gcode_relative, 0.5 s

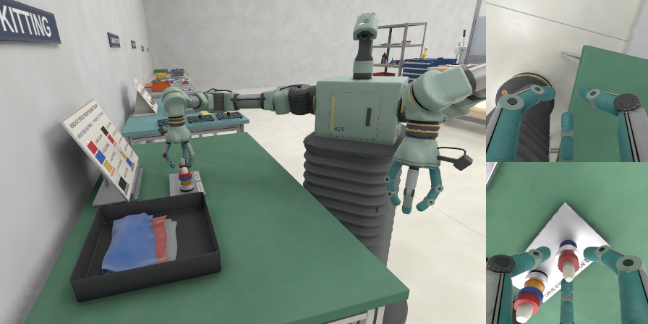R 407 -544 79, 0 0 -100, -86 50 0, 51, tips 0 -34 146, 28 17 146, -29 17 147. L 468 220 140, 17 0 -99, 99 0 17, 38, tips 0 27 146, 23 -13 146, -23 -13 146. Base. Camera 1137 245 481, -77 -53 -37, -55 83 -5

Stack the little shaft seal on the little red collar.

T1 G91 G1 X0.1 Y0.0 Z24.4 A0.0 B0.0 C0.0 S51.1
T2 G91 G1 X0.0 Y0.0 Z0.0 A0.0 B0.0 C0.0 S37.5
